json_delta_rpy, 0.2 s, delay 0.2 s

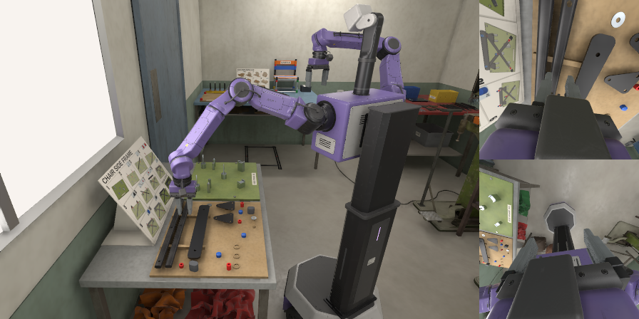R 357 -37 464, 0 0 -100, 0 -100 0, 94. L 166 741 63, 0 0 -100, -47 -88 0, 29. Base. Camera -743 992 702, 80 -43 -41, -47 -88 1

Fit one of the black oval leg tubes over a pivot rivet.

{}
